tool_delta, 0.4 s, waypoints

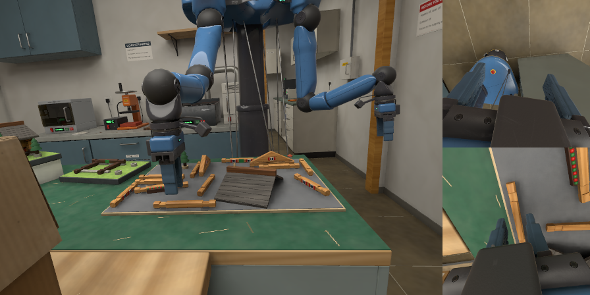R -126 206 514, 0 100 0, 10 0 100, 32. L 622 214 901, 6 100 -6, -36 -4 -93, 94. Base. Camera 271, -2 23 97, 100 7 0

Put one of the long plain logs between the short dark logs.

R486501534500500498486 L500500500 B501499500
